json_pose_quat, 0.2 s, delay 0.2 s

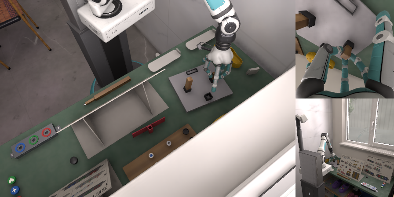R 611 164 73, 21 -19 -96, 67 74 0, 22, tips 0 -20 147, 104 -34 137, 12 17 148, -10 14 147, -103 -34 137. Camera 800 -388 867, -36 28 -89, 68 73 -5
{"arm": {"position": [0.611, 0.164, 0.073], "rotation": [0.132, 0.355, 0.924, -0.050], "gripper": 0.022, "thumb": [0.000, -0.020, 0.147], "index": [0.104, -0.034, 0.137], "middle": [0.012, 0.017, 0.148], "ring": [-0.010, 0.014, 0.147], "little": [-0.103, -0.034, 0.137]}}

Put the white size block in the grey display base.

{"arm": {"gripper": 0.042, "thumb": [0.000, -0.029, 0.147], "index": [0.112, -0.036, 0.130], "middle": [0.018, 0.024, 0.147], "ring": [-0.017, 0.023, 0.146], "little": [-0.112, -0.036, 0.130]}}
